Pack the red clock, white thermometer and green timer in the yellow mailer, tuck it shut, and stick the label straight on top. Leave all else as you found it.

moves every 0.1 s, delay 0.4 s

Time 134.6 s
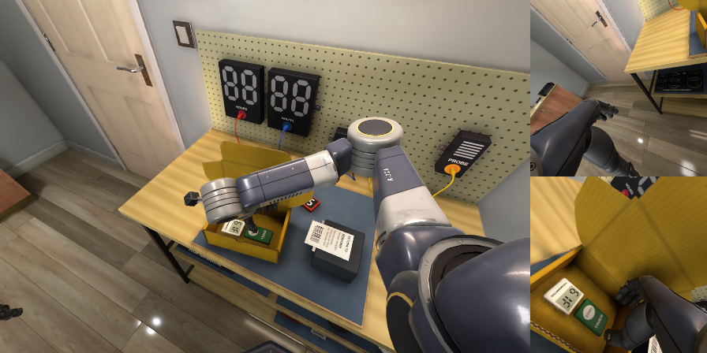C545 R497625335519598494525501597053t515512625i521581626m504580625r487581622l472583610e554561334 L390616261500600500534500406096t515512623i521394624m504394625r487393622l472396602e422627201 E480546

R509485486497483506500
R509483485496483506500
R510482485496483505500
R511482485497483505500
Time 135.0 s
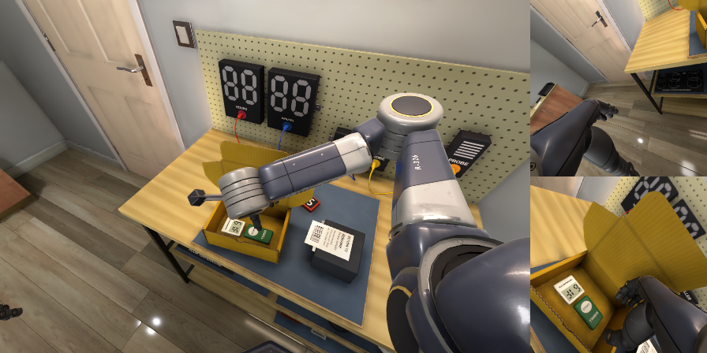C545 R500617329510599495498505600053t515512625i521581626m504580625r487581622l472583610e566552331 L390616261500600500534500406096t515512623i521394624m504394625r487393622l472396602e422627200 E480546

R512480486497483505500e540497477
R514477488498483504500
R517474490499483503500
R519472490499483503500
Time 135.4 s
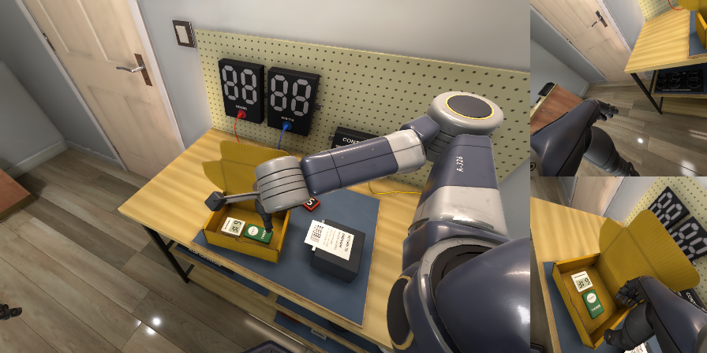C545 R503610324505600492475509596053t515512625i521581626m504580625r487581622l472583610e583551324 L390616261500600500534500406096t515512623i521394624m504394625r487393622l472396602e421627200 E480546

R522469491500482502500
R523466493502482502500
R524465493503482502500
R525466493503482501500
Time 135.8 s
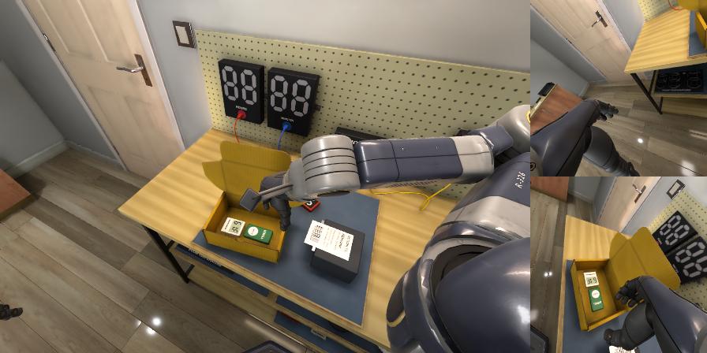C545 R511597319501600491448508585053t515512625i521581626m504580625r487581622l472583610e600552311 L390616261500600500534500406096t515512623i521394624m504394625r487393622l472396602e422627201 E480546

R526467492504482501500
R526468493504483501500
R522474494503486501500e506510485
R516481495501490500500
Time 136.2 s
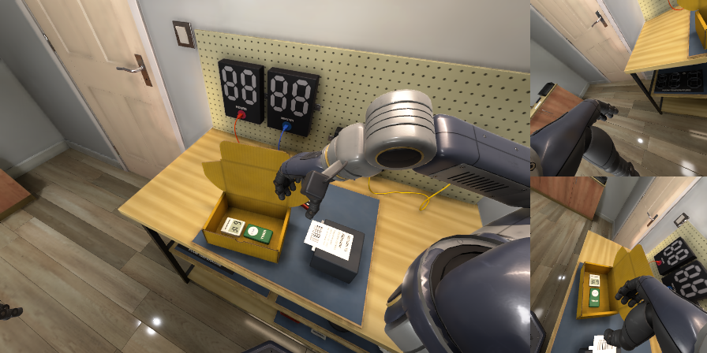C545 R521582316501600497427503568053t515512625i521581626m504580625r487581622l472583610e612559296 L390616261500600500534500406096t515512623i521394624m504394625r487393622l472396602e422627201 E480546

R508489497500495500500
R502496499500498500500
hold
hold
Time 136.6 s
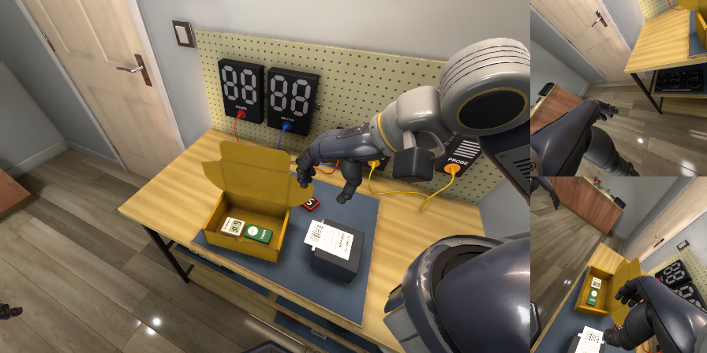C545 R529572314499600501416499554053t515512625i521581626m504580625r487581622l472583610e616564289 L390616261500600500534500406096t515512623i521394624m504394625r487393622l472396602e421627201 E480546

hold
hold
hold
R499500499
hold
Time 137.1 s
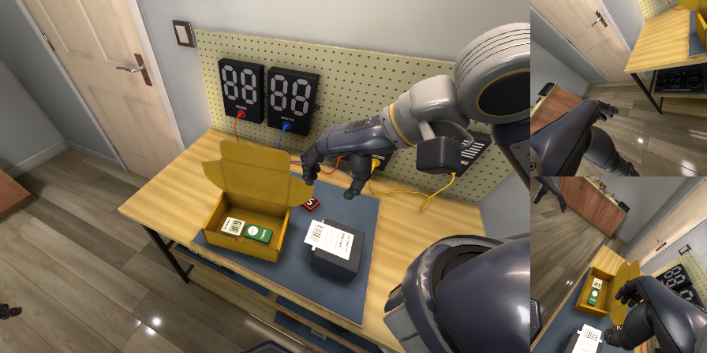C545 R530571314499600501415499553053t515512625i521581626m504580625r487581622l472583610e616564289 L390616261500600500534500406096t515512623i521394624m504394625r487393622l472396602e421627201 E480546

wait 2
R500502499 L500502499
R500508499e500508500 L500508499e502508501
R501516499e500517500 L500516499e501516500
R501522499e500523500 L500523499e503522501
R500525499e500524499 L500525499e506524502
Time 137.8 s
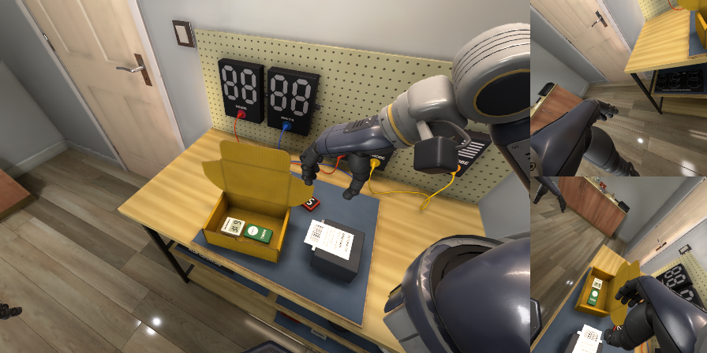C545 R529572314499600501415499553053t515512625i521581626m504580625r487581622l472583610e616564289 L390616262500600500534500406096t515512623i521394624m504394625r487393622l472396602e421627201 E480546

R500523499e500523499 L501523499e504523502
R501519498e500520500 L501519499e499520500
R501513498e500514502 L500513499e491516497
Le491508497
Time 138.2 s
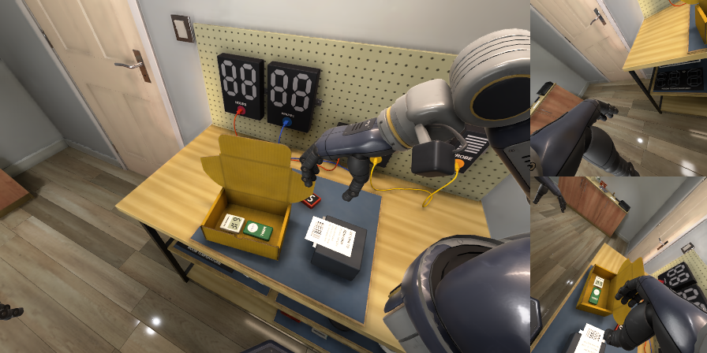C545 R530573314499600501415499553053t515512625i521581626m504580625r487581622l472583610e616567289 L390618261500600500534500406096t515512623i521394624m504394625r487393622l472396602e423629201 E480546

L500501499
hold
R500501499
hold
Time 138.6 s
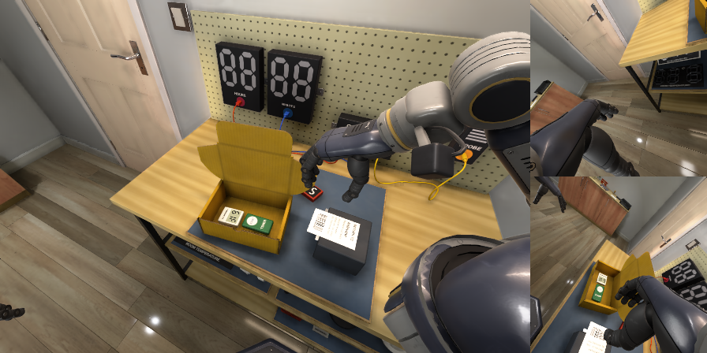C545 R530572314499600501415499553053t515512625i521581626m504580625r487581622l472583610e616565289 L390616262500600500534500406096t515512623i521394624m504394625r487393622l472396602e421627201 E480546

R501500501t500496500i500504500m500505500r500504500l500505500
R504500511500497500500t500492500i500508500m500509500r500508500l500508499
R509500523500493500500
R514501536500490500500
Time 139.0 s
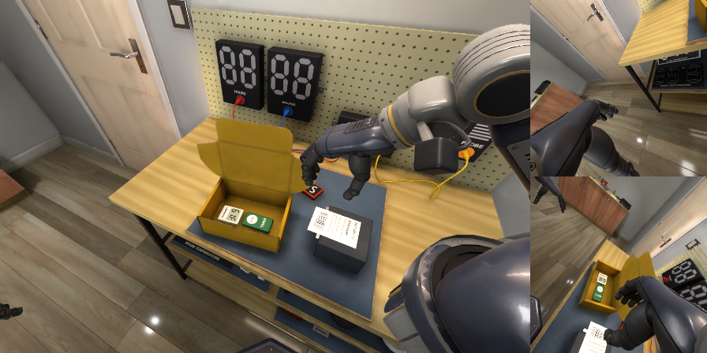C545 R530572314499600501415499553053t515512625i521581626m504580625r487581622l472583610e616565289 L390616261500600500534500406096t515512623i521394624m504394625r487393622l472396602e421627201 E480546

R516503545500488501500e492512512
R516505548499487501500i500501500l500501500e490509516
R514508548500486500500e487507520
R509513547500484499500
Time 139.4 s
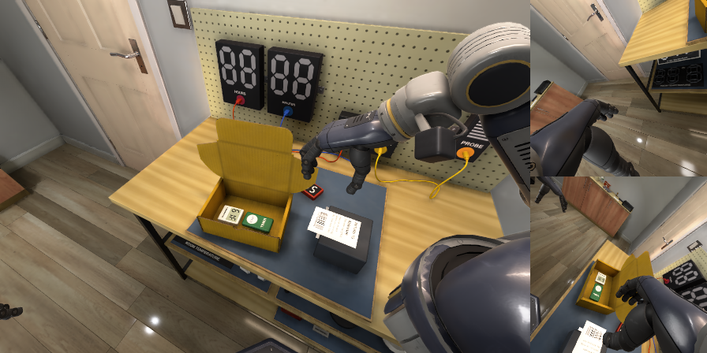C545 R532572322499600501411499546068t515506625i521588626m504588625r487589622l472590609e614569292 L390616262500600500534500406096t515512623i521394624m504394625r487393622l472396602e421627201 E480546

R504520545500483499500
R498528539500482499500
R493534530500482499500
R490537522500482499500e482509517
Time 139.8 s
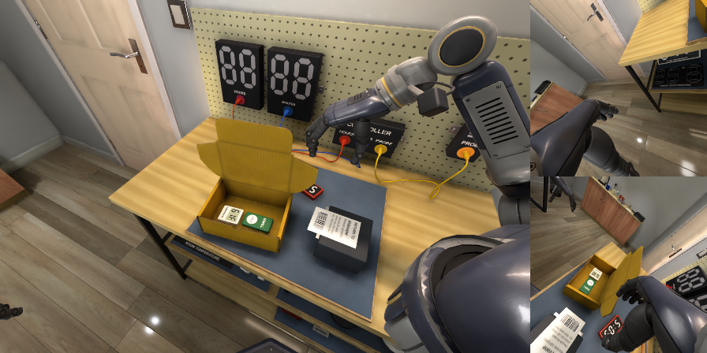C545 R539576346498600498403499524069t515504625i521589626m504589625r487589622l472591609e608573301 L390617261500600500534500406096t515512623i521394624m504394625r487393622l472396602e422628201 E480546

R491537516499483499500e483508515
R493533512498483500500e482507515
R495530510497482500500
R497527508497482500500
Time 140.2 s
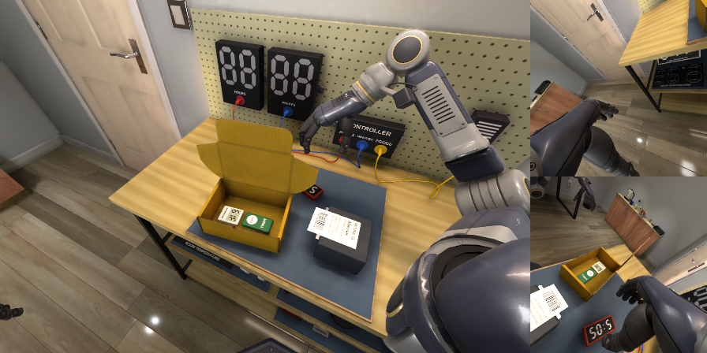C545 R537589359500600497400500500070t515504625i521589626m504589625r487589622l472591609e599577310 L390617261500600500534500406096t515512623i521394624m504394625r487393622l472396602e422628201 E480546

R499525507497483499500
R500522506497483499500
R501520506496482499500e480488515
R502519505496482498500e479484516
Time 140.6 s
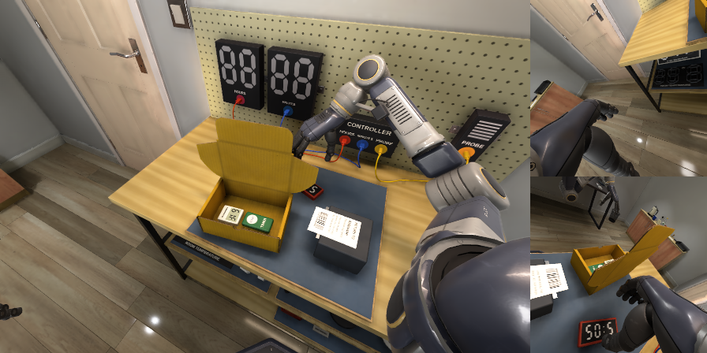C545 R534603364502600492404500474070t515504625i521589626m504589625r487589622l472591609e590579317 L390616261500600500534500406096t515512623i521394624m504394625r487393622l472396602e421627201 E480546

R502517504497483498500e477489515
R501514502497485498500e477493513
R500510501497487498500e479490511
R500505500499493499500
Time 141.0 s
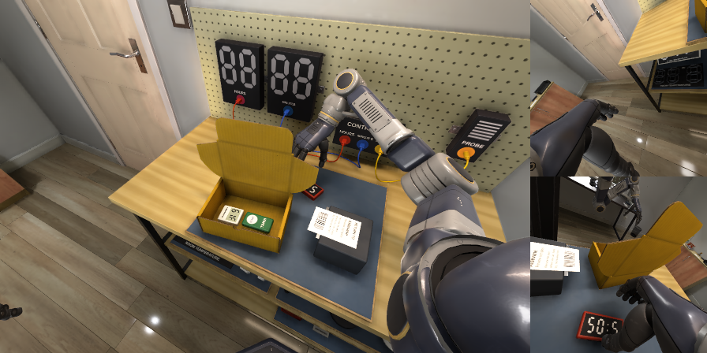C545 R535613367506599487414498449070t515504625i521589626m504589625r487589622l472591609e582575324 L390616261500600500534500406096t515512623i521394624m504394625r487393622l472396602e422627201 E480546

R500501500500498500500
hold
hold
R501511499501501500500
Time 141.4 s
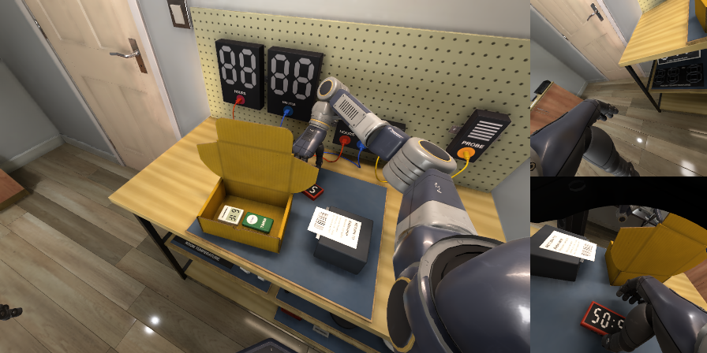C545 R535619368512598484427498432070t515504625i521589626m504589625r487589622l472591609e574572328 L390616261500600500534500406096t515512623i521394624m504394625r487393622l472396602e422627201 E480546

R501521499
R501523499
R501520500t500502500i500496500m500496500r500496500l500496500
R501516499t500503500m500495500r500495500l500495500
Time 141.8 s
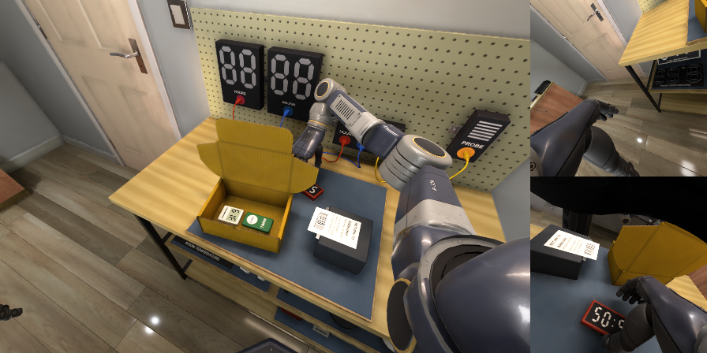C545 R535620369511598484427498432070t515504625i521589626m504589625r487589622l472591609e574573328 L390616261500600500534500406096t515512623i521394624m504394625r487393622l472396602e422628201 E480546

R500512499i500496500m500495500r500495500l500497500
R500506499t500503500i500496500m500495500r500495500l500501499
Rt500503500i500495500m500495500r500495500l499503498
Rm500495500r500495500l499503498
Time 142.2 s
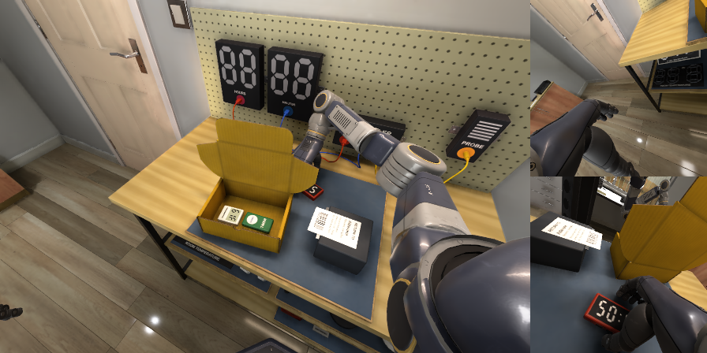C545 R536630369511598485427498432065t515506625i521586626m504586625r487586622l473585610e573578327 L390616261500600500534500406096t515512623i521394624m504394625r487393622l472396602e422628201 E480546

Rt500503500i500495500m500495500r500495500l499508498
Rt500504500i500495500m500495500r500495500
Ri500495500m500495500r500495500
Rt500499500i500494500m500495500r500495500
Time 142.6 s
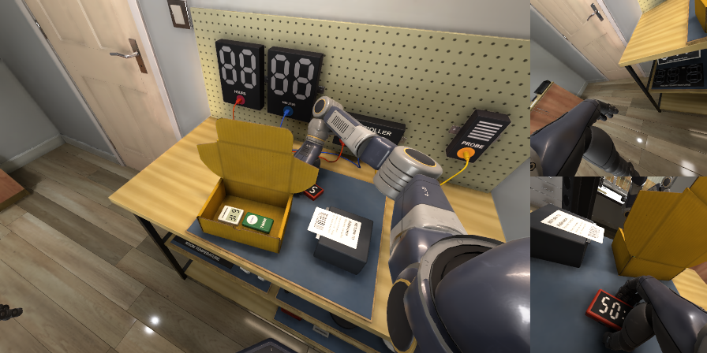C545 R536632369511598485427498432058t515509625i521582626m504582625r487581622l473583611e573578327 L390616261500600500534500406096t515512623i521394624m504394625r487393622l472396602e422628201 E480546

Ri500500499m500495500r500500499
R500498499i500501500m500495500r500501500
R500488499t500500499m500498500
R500478499501501500500t500507500i500495500m500499499r500499500e505488502
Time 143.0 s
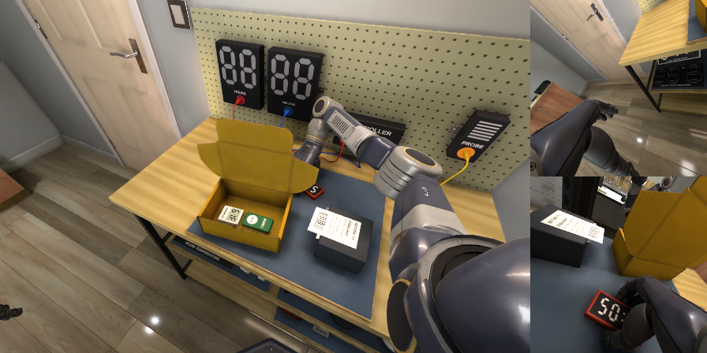C545 R536632369511598485427498432052t515510625i521577626m504577625r487576622l472590609e573578327 L390616261500600500534500406096t515512623i521394624m504394625r487393622l472396602e422628201 E480546

R502475498502505500500t501515499i500490499m500497499
R504478496503510500500t501521498i500488498m500495498r500497499l500499500
R506482493504514500500t501519498m500494498
R509484491505517500500t501520498i499488498m500492498
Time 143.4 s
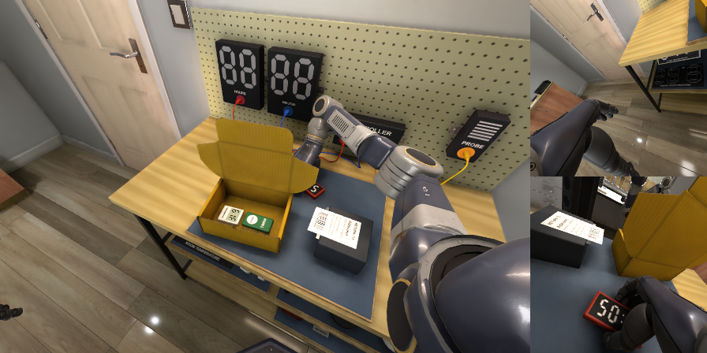C545 R536629369511598485427498432053t515508624i521578626m504575626r487577622l472591609e574576327 L390616261500600500534500406096t515512623i521394624m504394625r487393622l472396602e422628200 E480546

R511484490505518500500l500498501
R512483488505517499500
R512483487505517499500e529498478
R513482486504517499500l500501500
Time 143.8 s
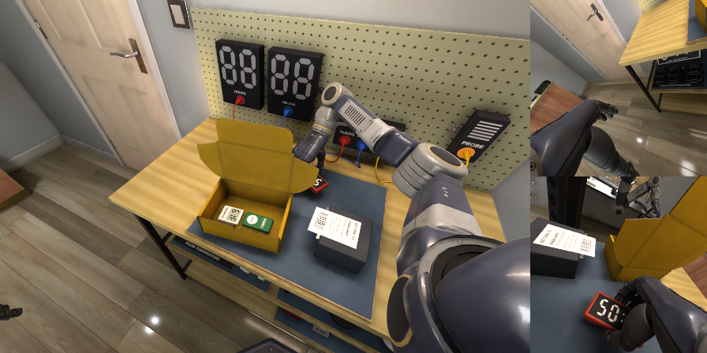C545 R538620367510599488416502445049t515511624i521575625m504575625r487575621l472589609e586576321 L390616261500600500534500406096t515512623i521394624m504394625r487393622l472396602e422627201 E480546

R515480485503518499500
R517478484503518499500
R518476482502517500500
R518473480501517500500e522493471
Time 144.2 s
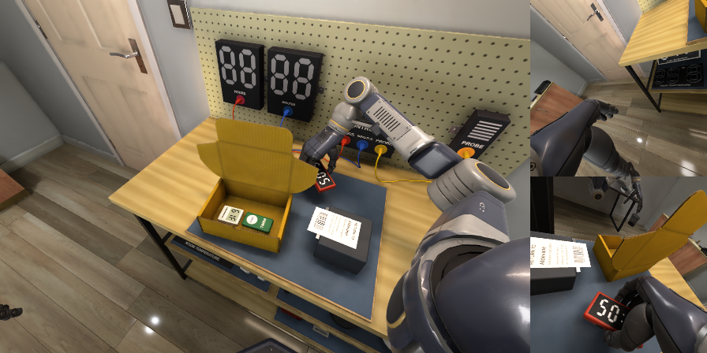C545 R543612362509599494404507473049t515510625i521575625m504574625r487575621l472588610e599576311 L390616261500600500534500406096t515512623i521394624m504394625r487393622l472396602e421627201 E480546

R517471476501518501500e521491469
R514471471501518501500e520493466
R506473465501518501500e517494466
R496477460501518502500e515496464
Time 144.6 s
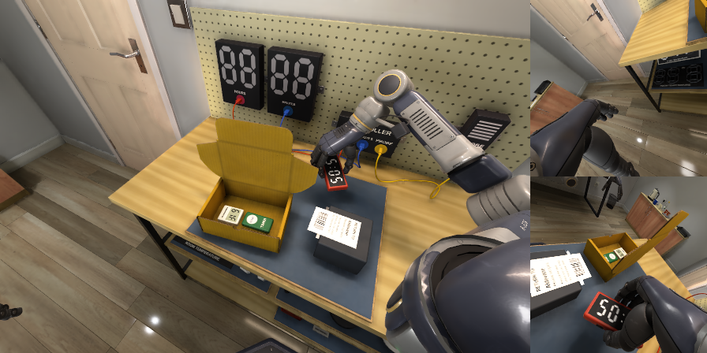C545 R551601354508600495400508500049t515510625i521575625m504574625r487575621l472588610e609574298 L390616261500600500534500406096t515512623i521394624m504394625r487393622l472396602e421627201 E480546

R486483458502518502500t500520498
R479487457502517502500
R475490457502517502500
R474493459502516502500e502507485
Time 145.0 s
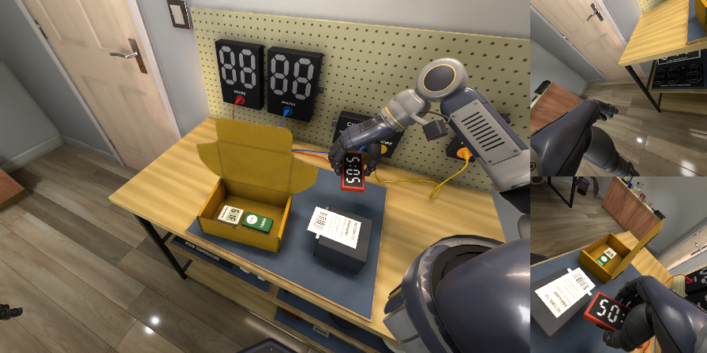C545 R554591342505600496403506524049t515510625i521574625m504574625r487575621l472588610e617572283 L390616261500600500534500406096t515512623i521394624m504394625r487393622l472396602e421627201 E480546

R479496467502512502500e498515497
R486498478501508501500e497515505
R493499489500504501500
hold
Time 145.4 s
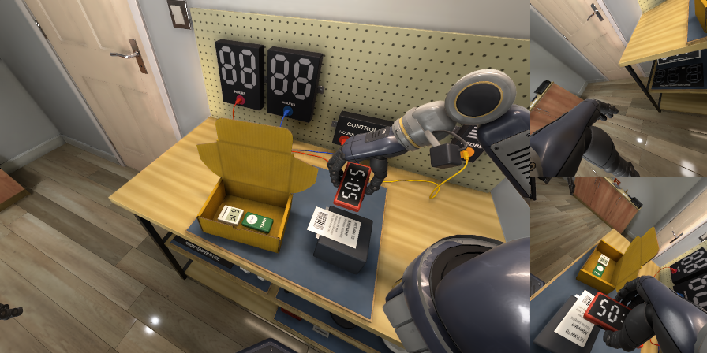C545 R543586322501600499414502551049t515510625i521574625m504574625r487575621l472588610e620573272 L390616262500600500534500406096t515512623i521394624m504394625r487393622l472396602e421627201 E480546

hold
hold
B500503497
B498510488
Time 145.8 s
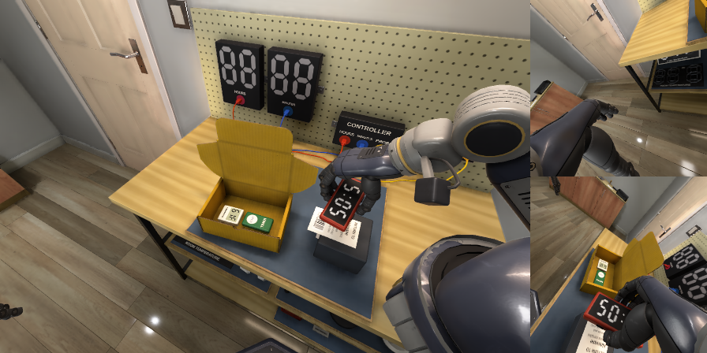C545 R539585316500600501418500558049t515510625i521574625m504574625r487575621l472588610e619576273 L390616261500600500534500406096t515512623i521394624m504394625r487393622l472396602e421627201 E480546

B497521475
Rt499520497r500499500 B496532462
B495542451
B493550442
